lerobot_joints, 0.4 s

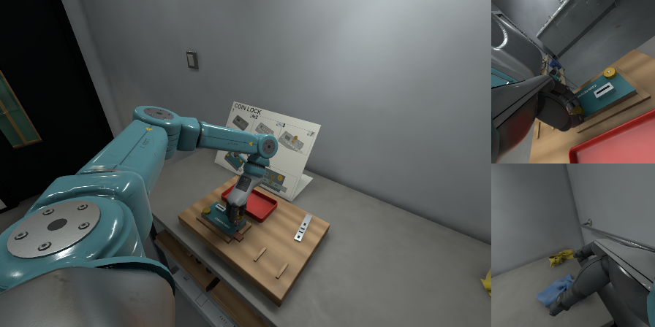R joints -3 26 29 140 61 -70 51, 425 -269 227, 36 77 -53, 92 -38 6, 96, tips 15 -12 123, 21 106 124, 4 106 125. L joints 94 68 -107 82 -67 100 36, 364 445 86, 0 1 -100, 91 41 0, 16, tips 15 -32 124, 24 -63 125, 6 -64 125. Torso joints 296. Base. Head 55 34. Camera 124 73 570, 48 68 -55, 82 -58 0
{"right_j1.pos": -3.0, "right_j2.pos": 26.0, "right_j3.pos": 28.9, "right_j4.pos": 140.0, "right_j5.pos": 61.0, "right_j6.pos": -69.8, "right_j7.pos": 51.4, "right_grip.pos": 100, "right_thumb_x.pos": 15.0, "right_thumb_y.pos": -12.0, "right_thumb_z.pos": 123.1, "right_index_x.pos": 21.2, "right_index_y.pos": 105.6, "right_index_z.pos": 124.3, "right_middle_x.pos": 4.0, "right_middle_y.pos": 106.3, "right_middle_z.pos": 125.3, "left_j1.pos": 94.0, "left_j2.pos": 68.0, "left_j3.pos": -106.9, "left_j4.pos": 82.4, "left_j5.pos": -66.6, "left_j6.pos": 99.6, "left_j7.pos": 36.4, "left_grip.pos": 17, "left_thumb_x.pos": 15.5, "left_thumb_y.pos": -32.2, "left_thumb_z.pos": 123.7, "left_index_x.pos": 23.9, "left_index_y.pos": -63.0, "left_index_z.pos": 125.3, "left_middle_x.pos": 6.1, "left_middle_y.pos": -63.6, "left_middle_z.pos": 124.7, "t1.pos": 295.5, "forward.pos": 0.0, "left.pos": 0.0, "turn_left.pos": 0.0, "pan.pos": 54.6, "tilt.pos": 33.7}

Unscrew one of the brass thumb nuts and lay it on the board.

{"right_j1.pos": -3.0, "right_j2.pos": 26.0, "right_j3.pos": 28.9, "right_j4.pos": 139.9, "right_j5.pos": 60.9, "right_j6.pos": -69.8, "right_j7.pos": 51.4, "right_grip.pos": 100, "right_thumb_x.pos": 15.0, "right_thumb_y.pos": -12.0, "right_thumb_z.pos": 123.1, "right_index_x.pos": 21.2, "right_index_y.pos": 105.6, "right_index_z.pos": 124.3, "right_middle_x.pos": 4.0, "right_middle_y.pos": 106.3, "right_middle_z.pos": 125.3, "left_j1.pos": 89.9, "left_j2.pos": 81.2, "left_j3.pos": -102.6, "left_j4.pos": 85.5, "left_j5.pos": -52.5, "left_j6.pos": 79.1, "left_j7.pos": 70.6, "left_grip.pos": 2, "left_thumb_x.pos": 16.5, "left_thumb_y.pos": -42.3, "left_thumb_z.pos": 121.2, "left_index_x.pos": 22.9, "left_index_y.pos": -55.7, "left_index_z.pos": 123.4, "left_middle_x.pos": 6.1, "left_middle_y.pos": -57.1, "left_middle_z.pos": 122.8, "t1.pos": 295.5, "forward.pos": 0.0, "left.pos": 0.0, "turn_left.pos": 0.0, "pan.pos": 54.5, "tilt.pos": 33.7}
